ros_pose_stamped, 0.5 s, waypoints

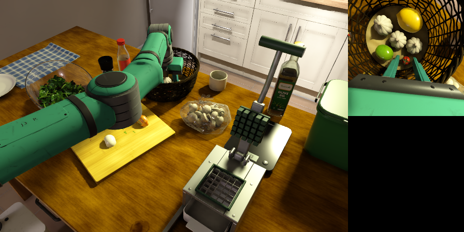R 1 832 29, -3 20 -98, 92 40 6, 46. Camera 514 151 695, -43 59 -69, 82 58 -1
pose: {position: {x: 0.0011, y: 0.8323, z: 0.0288}, orientation: {x: -0.543, y: -0.834, z: -0.077, w: 0.066}}
gripper: {position: 0.0462}

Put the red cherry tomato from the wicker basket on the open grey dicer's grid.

pose: {position: {x: 0.0014, y: 0.8332, z: 0.0233}, orientation: {x: -0.543, y: -0.833, z: -0.078, w: 0.070}}
gripper: {position: 0.0432}
